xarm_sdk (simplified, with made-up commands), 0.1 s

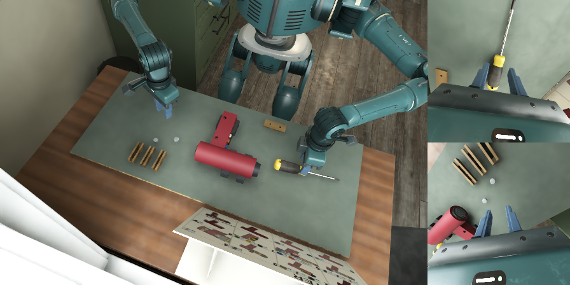R 498 -216 129, 0 0 -100, -44 -90 0, 30. L 481 229 67, 0 0 -100, 99 13 0, 42. Base. Camera 973 99 839, -51 -16 -85, -36 93 3
right.set_servo_cartesian([498.0, -216.2, 128.9, -180.0, -0.1, -26.1])
right.set_gripper_position(235)
left.set_servo_cartesian([480.7, 228.8, 67.4, 179.9, 0.2, 97.8])
left.set_gripper_position(321)
base.move(0.0, 0.0, 0.0)

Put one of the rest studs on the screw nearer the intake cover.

right.set_servo_cartesian([511.1, -189.5, 95.9, -180.0, -0.1, -34.6])
left.set_servo_cartesian([480.7, 228.8, 87.4, 180.0, 0.3, 97.7])
base.move(0.0, 0.2, 0.0)
